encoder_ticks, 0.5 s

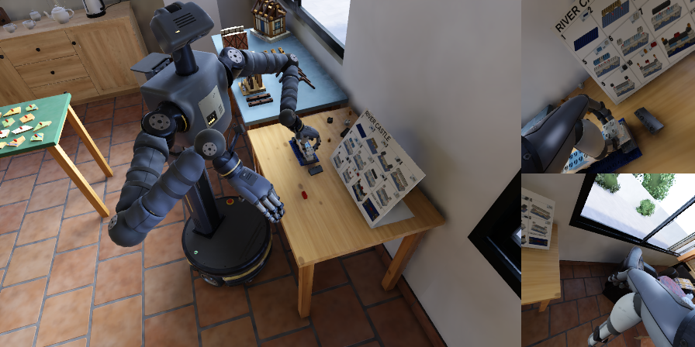R joints 63 68 -30 123 72 -99 42, 470 -318 420, 0 0 -100, 100 0 0, 96, tips 15 -12 123, 21 106 124, 4 106 125, -13 107 122, -28 104 102. L joints 51 60 -89 128 20 -92 116, 407 278 90, 0 -1 -100, -76 -65 1, 27, tips 15 -24 124, 23 -66 125, 6 -66 125, -10 -43 56, -22 -42 51. Torso joints 706. Base. Camera 738 -739 1075, -35 58 -73, 90 44 -8
2762,2818,1702,3450,2863,927,2531,96,15,-12,123,21,106,124,4,106,125,-13,107,122,-28,104,102,2623,2733,1031,3500,2270,1007,3366,27,15,-24,124,23,-66,125,6,-66,125,-10,-43,56,-22,-42,51,706,0,0,2048

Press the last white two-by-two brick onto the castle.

2762,2818,1702,3450,2863,927,2531,96,15,-12,123,21,106,124,4,106,125,-13,107,122,-28,104,102,2596,2725,1020,3471,2240,1033,3377,12,17,-39,121,23,-59,123,6,-60,122,-11,-43,56,-22,-42,51,706,0,0,2048
